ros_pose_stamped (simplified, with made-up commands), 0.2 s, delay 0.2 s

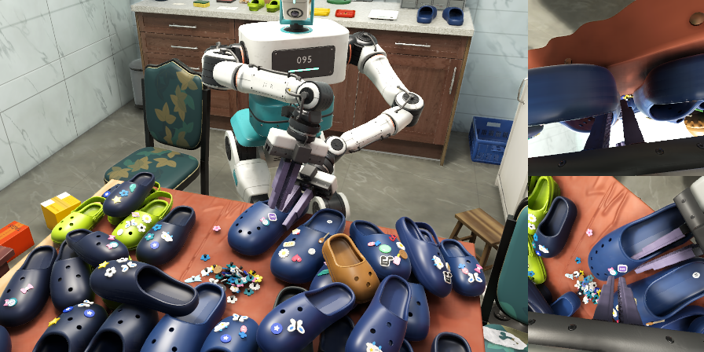R 625 -237 116, 7 -34 -94, 5 94 -34, 8. L 599 -213 37, 58 -73 -36, 78 62 0, 18. Camera 1475 -512 732, -82 24 -52, 28 96 0
right_pose: {position: {x: 0.6255, y: -0.2365, z: 0.1161}, orientation: {x: 0.020, y: 0.984, z: -0.172, w: 0.041}}
right_gripper: {position: 0.0082}
left_pose: {position: {x: 0.5989, y: -0.2127, z: 0.0374}, orientation: {x: 0.359, y: 0.743, z: -0.245, w: 0.509}}
left_gripper: {position: 0.0178}

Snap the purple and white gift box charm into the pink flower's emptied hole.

right_pose: {position: {x: 0.6114, y: -0.2471, z: 0.1693}, orientation: {x: 0.019, y: 0.984, z: -0.171, w: 0.041}}
right_gripper: {position: 0.0606}
left_pose: {position: {x: 0.5994, y: -0.2127, z: 0.0374}, orientation: {x: 0.359, y: 0.744, z: -0.245, w: 0.508}}
left_gripper: {position: 0.0338}
